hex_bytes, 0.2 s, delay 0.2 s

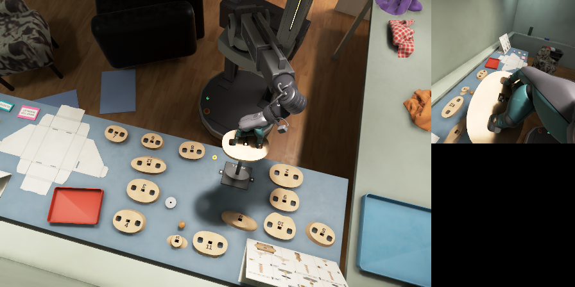R 107 961 349, -11 88 -47, -97 0 23, 36, tips 11 7 123, 21 85 123, 7 32 70, -8 28 65, -17 31 57. Base. Camera 2178, 0 94 34, 100 0 0

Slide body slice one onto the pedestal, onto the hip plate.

8048087F6800800800C31800800800800800800800800800800800800800800800800800800
